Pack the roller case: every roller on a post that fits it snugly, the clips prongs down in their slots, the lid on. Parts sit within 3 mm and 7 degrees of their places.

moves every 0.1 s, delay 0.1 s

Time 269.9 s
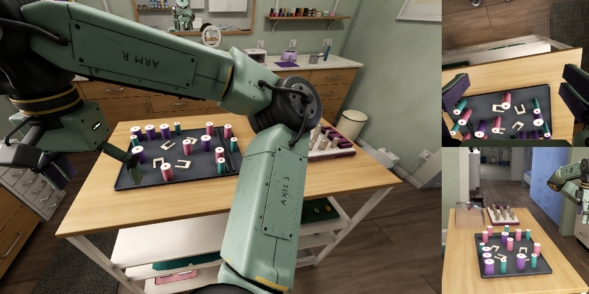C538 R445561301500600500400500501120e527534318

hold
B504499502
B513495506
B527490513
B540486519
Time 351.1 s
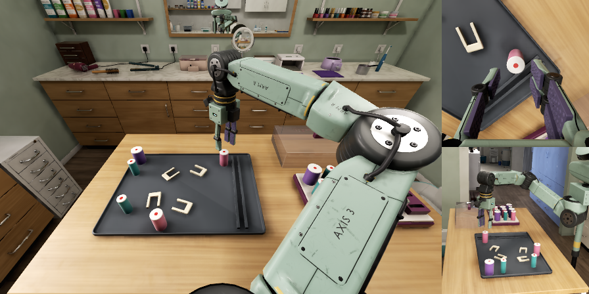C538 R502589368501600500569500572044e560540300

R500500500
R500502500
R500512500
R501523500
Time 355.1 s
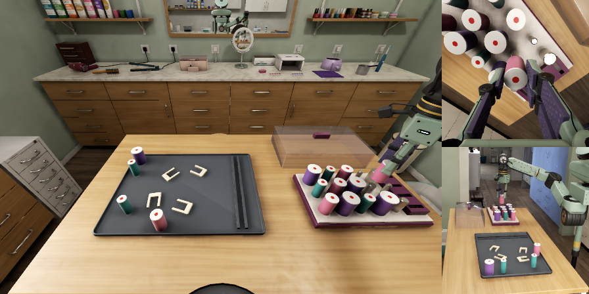C538 R609577329500600500570500572030e584546248

R500526499
R499526500
R500528500
R500528500500499500510
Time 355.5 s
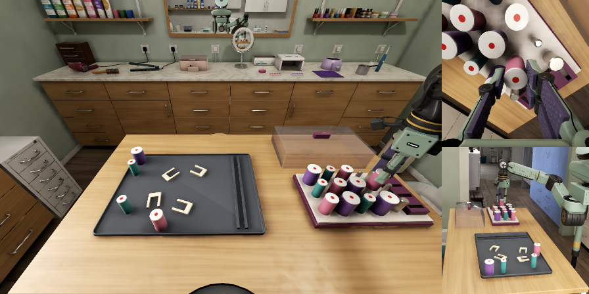C538 R609587329500600500570500572030e586551245

R500517500
R500506500
R500500500
hold
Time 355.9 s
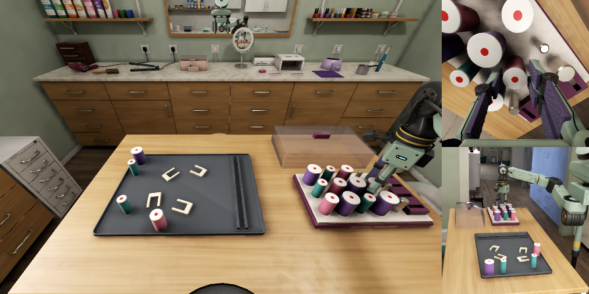C538 R609595329500600500569500572040e587555244

hold
R500485500500500500497
R496472500
R475469499
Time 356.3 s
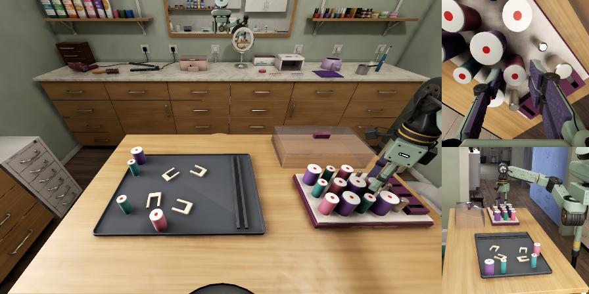C538 R609591329500600500569500572039e586554244

R453478497
R439488497
R433497496500499501500
R432501496
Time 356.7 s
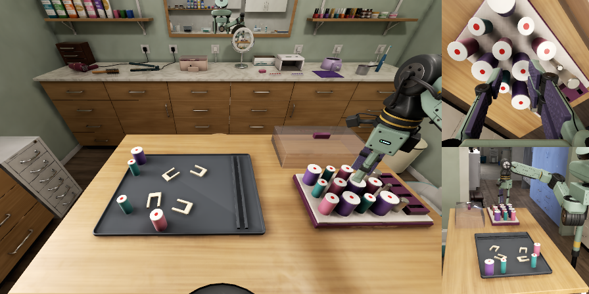C538 R589583328501600500569499572038e584548242

R432501496500499501500
R431501496500498501500
R432501496500498501500
R432501496500498501500e499499519
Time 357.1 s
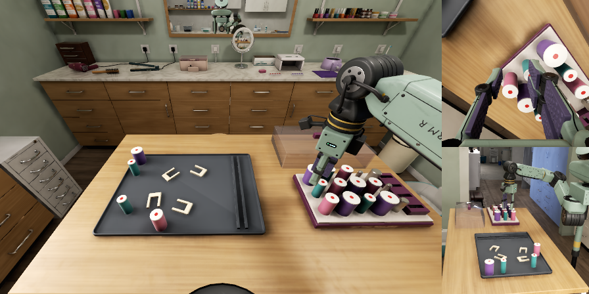C538 R560583326501600500567499574037e583544241

R430501497500498501500e500501526
R431502497499497502500e499500532
R431501496499497502500e497501540
R431502496500497501500e492495541
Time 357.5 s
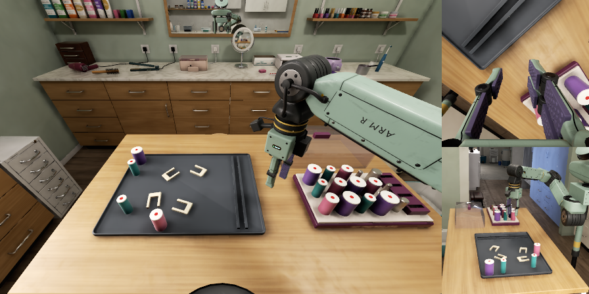C538 R531584324501600500565499576037e582543251

R432502496500498501500e486488542
R431501496500498501500e482492551
R431501496500497501500e479500560
R432501496e473500560
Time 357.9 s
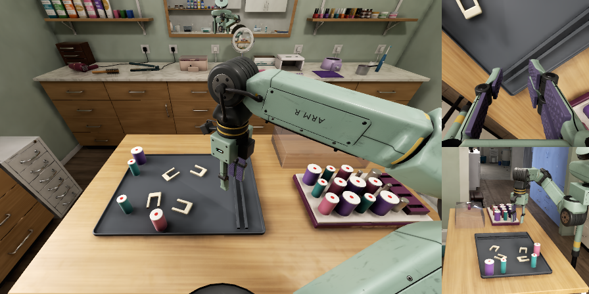C538 R502584323501600500562499579037e576539270

R431501496500498502500e465502562
R430501496500498501500e458502562
R431502497500498501500e451502559
R433501497e446506555
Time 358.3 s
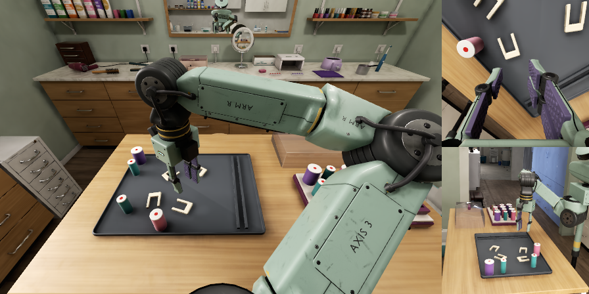C538 R473584321501600500559499581037e561539296

R433501496500499501500e442503547
R431503496e436507543
R434505496500499501500e438507534
R447510496e451505522
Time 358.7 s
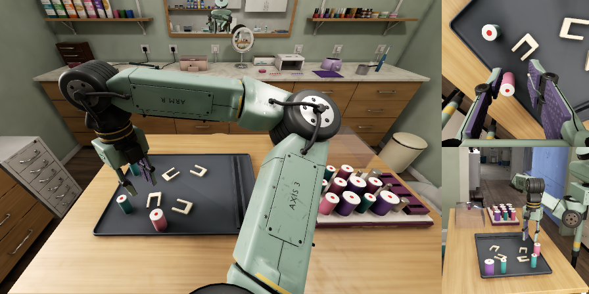C538 R444585319501600500558500581038e536540317

R464513498
R483509499
R494503500
hold
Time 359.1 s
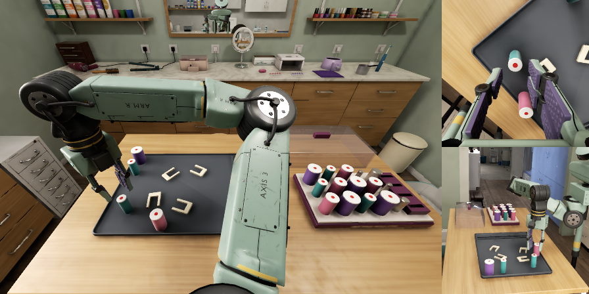C538 R431589318501600500558500582037e520541323

hold
R500512501
R500524501
R500526501
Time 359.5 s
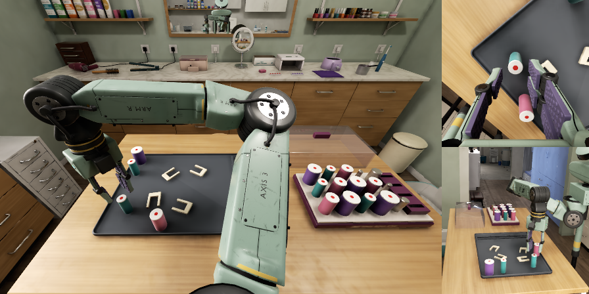C538 R431592318500600500558500582037e521542324

R499521500
R500514500
R500507500500500500479
R500503500
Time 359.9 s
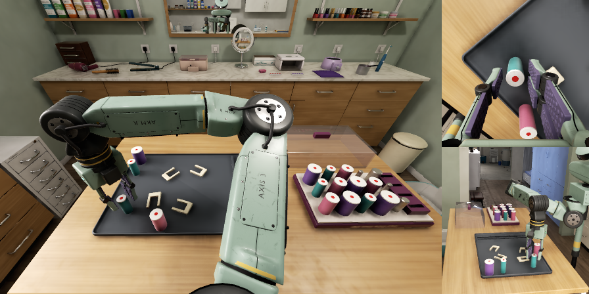C538 R431600318500600500558500582037e521545325

hold
hold
hold
R500486500
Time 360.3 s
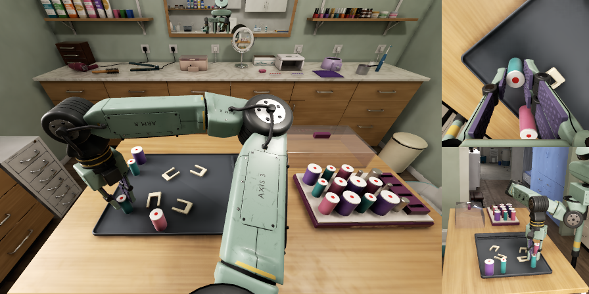C538 R431601318500600500558500582023e521546325

R501470500
R503453501500500500490
R510445502
R530455504
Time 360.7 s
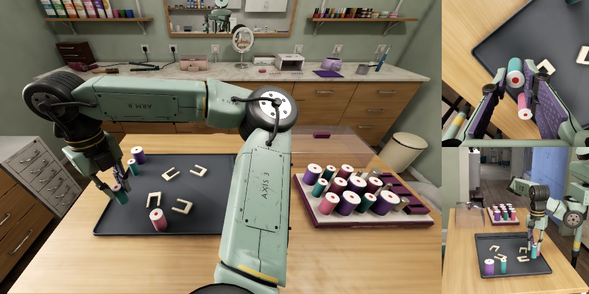C538 R432586319500600500557500582023e521541323

R552473506e544503486
R563489508500500500500
R566497509
R567501509
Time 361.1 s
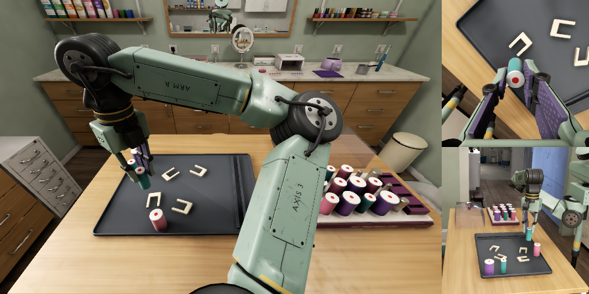C538 R454576321499600501557500582023e537541317

R567501509e554511464
R566501509e550502455
R567501508e547498447
R568501508e542496443
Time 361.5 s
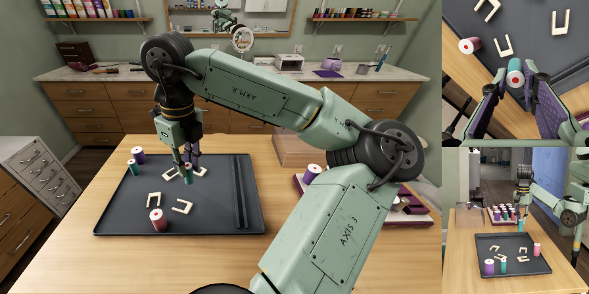C538 R482576325499600500557500582023e560546302

R567500509e534496443
R567500509e528499447
R567501509e521498449
R566501509e516500456
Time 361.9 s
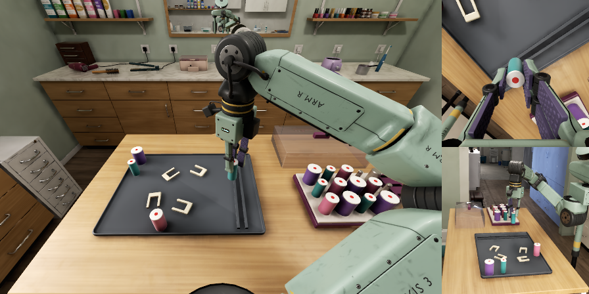C538 R511576329499600500557500582023e576546278

R566500509e511498459
R567500509e509501466
R566501508e505499471
R567501509e503497475
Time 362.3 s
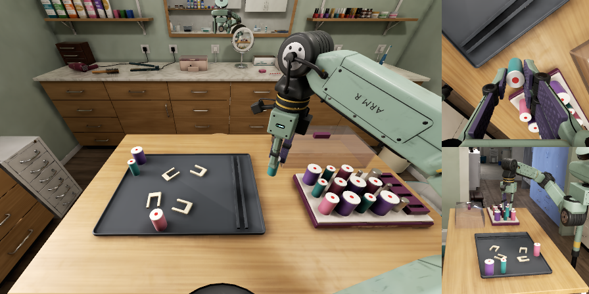C538 R539576333499600500557501582023e582545261

R566500509e503501484
R567500509e504507492
R566502509e500500495
R566501509e497493497
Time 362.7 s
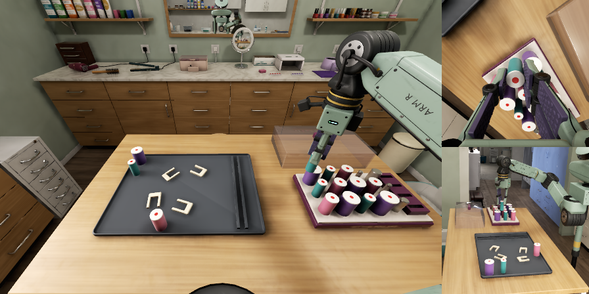C538 R564576336499600500557501582023e583547254

R567500509e498495504
R566501509
R564502509
R551504508
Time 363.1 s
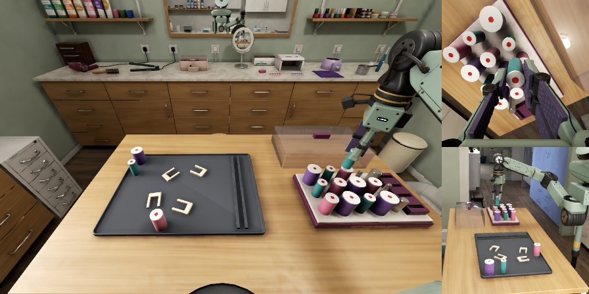C538 R596576340499600500557501582023e583546256

R535506506
R519505503
R506503501
R501501501
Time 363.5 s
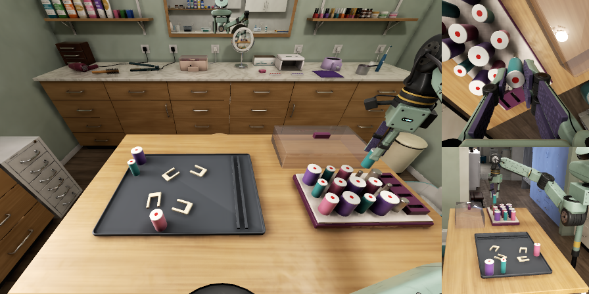C538 R609577342500600500557500582023e582547261

R500501501
hold
hold
R500510500
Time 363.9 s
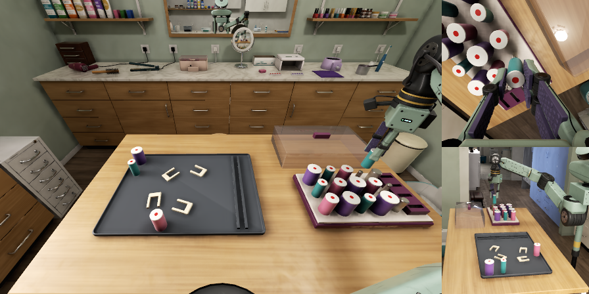C538 R609578342500600500557500582023e583547261

R500520501
R500526500
R499526500
R500527500
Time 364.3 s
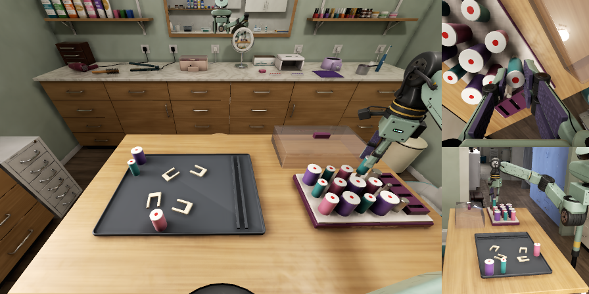C538 R609586342500600500557500582023e584551259

R500527500500500500510
R500518500
hold
hold
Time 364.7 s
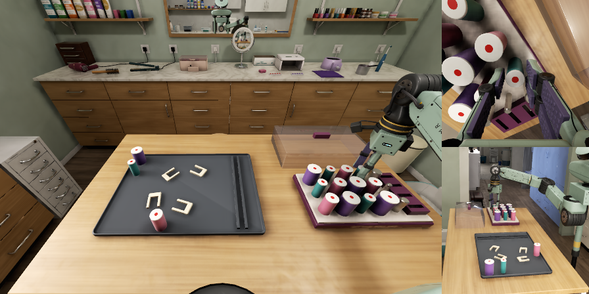C538 R609595342500600500558500582033e586556257

hold
R500500500
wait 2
R500487500
R497474499500500500511
R479470495
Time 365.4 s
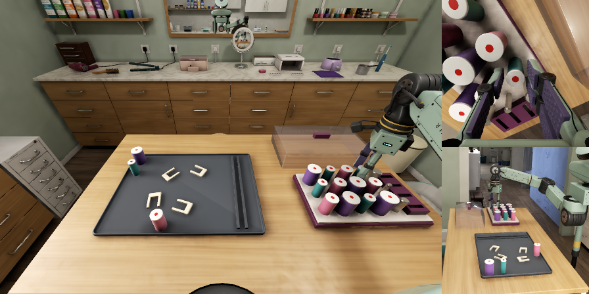C538 R609593342500600500558500582033e586555258

R459476491
R446486488500501500500
R439495486
R438501485499502501500
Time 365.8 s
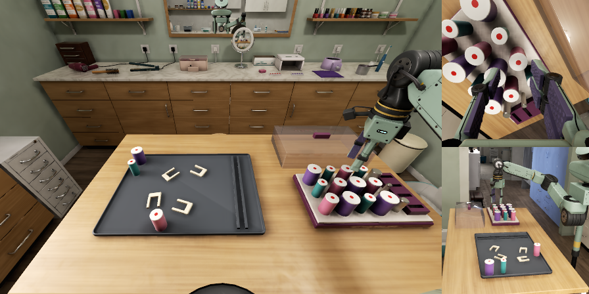C538 R594583339501600501558499582044e584549253

R436501485
R435501485500502501500
R438501485500503501500
R438501486499503502500
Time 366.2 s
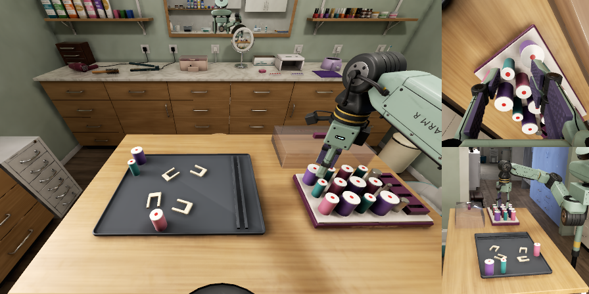C538 R567583332502600501560499580044e584547247

R438501486499502502500
R437502486500503501500e498498513
R436502485500503501500e498499518
R436502485499503502500e497498525
